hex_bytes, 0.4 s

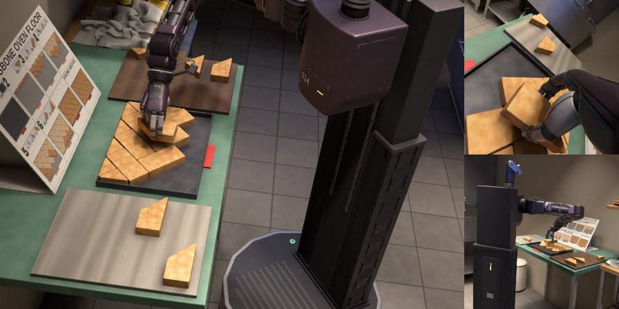R -102 998 1242, 0 100 1, -14 1 -99, 49, tips 13 7 105, 20 69 105, 5 69 105, -8 35 47, -18 35 43. Base. Camera 1876, 5 65 76, 100 -8 0

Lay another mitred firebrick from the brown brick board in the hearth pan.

8A5B7280480480827D90F800800800800800800800800800800800800800800800800800800
